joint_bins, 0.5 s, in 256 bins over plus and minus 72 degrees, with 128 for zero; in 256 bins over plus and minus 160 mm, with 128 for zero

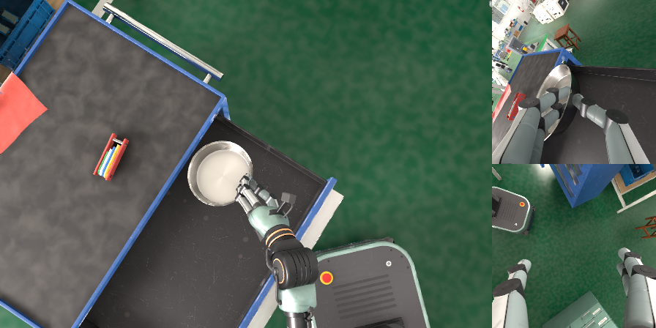R joints 50 11 68 30 -111 -16, 653 -250 1162, 12 34 -93, 92 30 23, 126, tips 0 -75 146, 12 74 147, -12 74 147. L joints -21 16 122 -8 -50 68, 486 331 1020, 78 19 -59, -29 -73 -62, 0, tips 0 6 144, 12 -12 147, -12 -6 146. Torso joints 886. Camera 402 355 2117, 12 -2 -99, -22 -98 -1

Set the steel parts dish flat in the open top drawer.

128 128 128 128 128 128 255 128 128 128 128 128 128 128 128 128 130 117 94 117 160 130 1 128 128 128 128 128 128 128 128 128 128
